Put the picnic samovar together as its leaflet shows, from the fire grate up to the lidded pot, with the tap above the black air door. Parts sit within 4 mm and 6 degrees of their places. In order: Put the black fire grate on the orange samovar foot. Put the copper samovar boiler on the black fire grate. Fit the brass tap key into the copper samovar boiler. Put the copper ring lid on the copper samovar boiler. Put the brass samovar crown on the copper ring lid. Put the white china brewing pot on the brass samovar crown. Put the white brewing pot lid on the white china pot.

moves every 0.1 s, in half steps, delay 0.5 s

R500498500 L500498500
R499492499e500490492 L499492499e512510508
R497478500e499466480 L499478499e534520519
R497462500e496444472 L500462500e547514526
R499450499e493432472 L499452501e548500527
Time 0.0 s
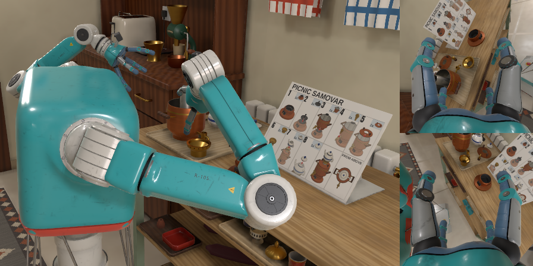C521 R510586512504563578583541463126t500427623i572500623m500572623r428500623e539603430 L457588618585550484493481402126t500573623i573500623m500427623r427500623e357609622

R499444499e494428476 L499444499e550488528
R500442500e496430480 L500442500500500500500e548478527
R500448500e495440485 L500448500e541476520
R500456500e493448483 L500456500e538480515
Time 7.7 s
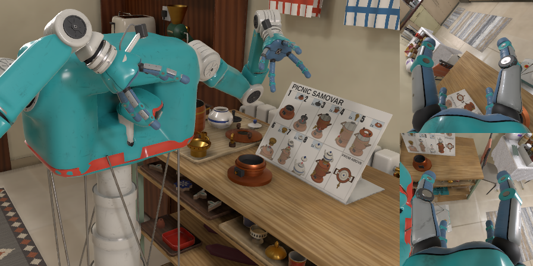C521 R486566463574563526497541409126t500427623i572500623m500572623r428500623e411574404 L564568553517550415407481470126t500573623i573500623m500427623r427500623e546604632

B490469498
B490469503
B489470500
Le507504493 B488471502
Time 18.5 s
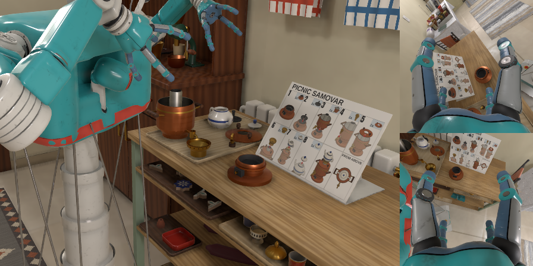C521 R484553498559563551531541414126t500427623i572500623m500572623r428500623e433557413 L524551609548551428424483437126t500573623i573500623m500427623r427500623e457567687

B490500520
L493496505 B481500536
R492496506 L489496506 B475501545
B474503547
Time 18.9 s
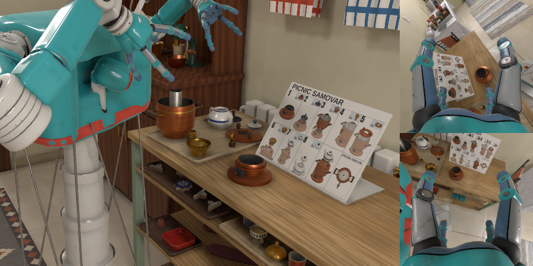C521 R484553498559563551531541414126t500427623i572500623m500572623r428500623e433557413 L524551609548551428424483437126t500573623i573500623m500427623r427500623e457567687

B478504547
B485503538
hold
hold
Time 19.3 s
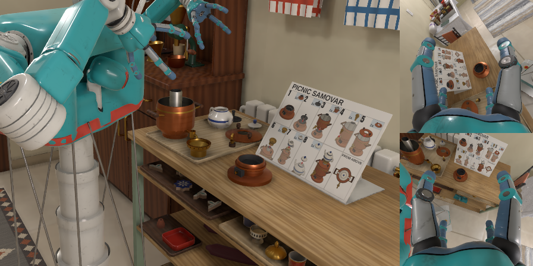C521 R483553504554563556538541417126t500427623i572500623m500572623r428500623e437557415 L514551619553551432429483431126t500573623i573500623m500427623r427500623e444567690

hold
R501498499 L504498498
hold
hold
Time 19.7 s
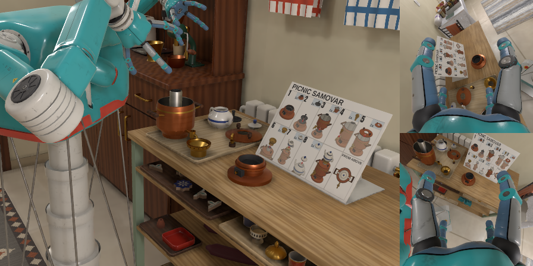C521 R479552515548563561546541421126t500427623i572500623m500572623r428500623e445557422 L498551632560551438437483424126t500573623i573500623m500427623r427500623e418568696

L500498500
hold
hold
hold
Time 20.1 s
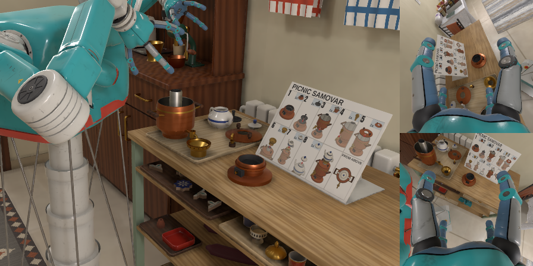C521 R480553515548563561547541422126t500427623i572500623m500572623r428500623e445557422 L498551632560551439437483424126t500573623i573500623m500427623r427500623e417567696

B500500500
Le517520499
Le531534498
Le538538496
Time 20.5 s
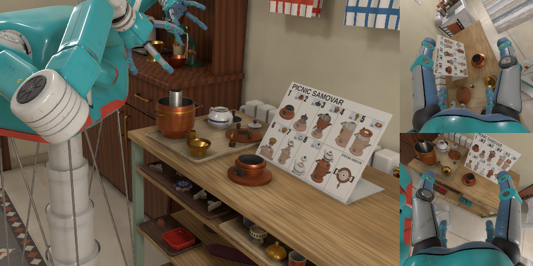C521 R480553515548563561547541422126t500427623i572500623m500572623r428500623e445557422 L498551632560551439437483424126t500573623i573500623m500427623r427500623e417567696

Le538536496
L500498500t500498500i498500500m500502500r502500500e539534495
L510502507497494503500t500490500i490500500m500510500r510500500e525522496
L525510517495486506500t500488500i488500500m500512500r512500500
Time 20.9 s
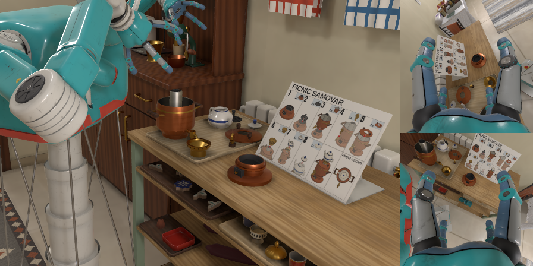C521 R479553515548563561547541422126t500427623i572500623m500572623r428500623e445557423 L498551632561551439437483424126t500573623i573500623m500427623r427500623e420571696

L537518528492476512500t500490500i489500500m500511500r511500500
L546522533489470515500t500493500i489500500m500511500r511500500
L553524537487468515500t500494500i489500500m500511500r511500500
L553526540488466513500t500495500i489500500m500511500r511500500
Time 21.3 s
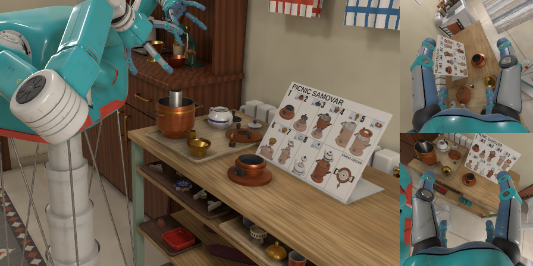C521 R480553515548563561547541422126t500427623i572500623m500572623r428500623e445557423 L499551632561551439439482423125t500569623i569500624m500431624r431500624e428578695

L553526540489466515500t500494500i489500500m500511500r511500500
L553526537488466516500t500493500i489500500m500511500r511500500
L553526537487466515500t500492500i488500500m500512500r512500500
L552526538488466513500t500492500i488500500m500512500r512500500
